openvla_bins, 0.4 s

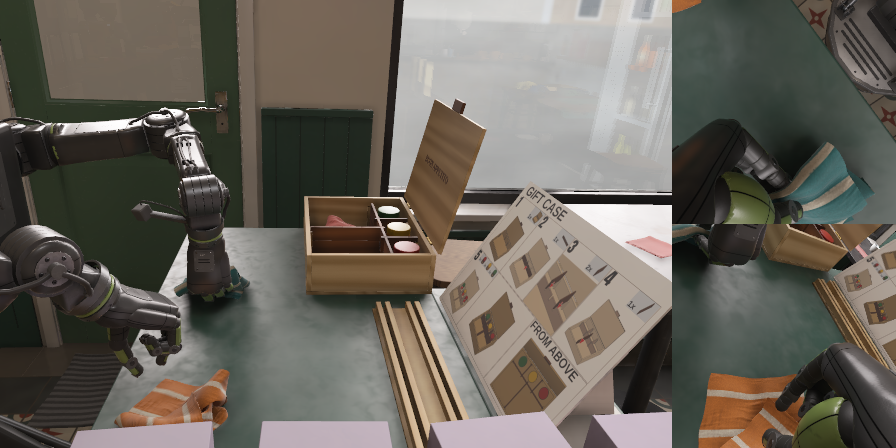R -254 188 685, -4 92 39, 72 -24 65, 8, tips 15 30 124, 16 63 125, 6 44 74, -10 40 66, -22 39 60. L -254 117 984, -9 33 94, -3 -94 33, 0, tips 14 -35 125, 19 -48 125, 4 -50 126, -12 -47 122, -28 -49 109. Base. Camera 1347, 4 -92 -38

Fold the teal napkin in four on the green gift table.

128 128 128 128 128 128 22 128 128 128 128 128 128 128 128 128 128 128 128 128 128 128 129 145 116 136 128 129 0 128 128 128 128 128 128 128 128 128 128 128 128 128 128 128 128 128 128
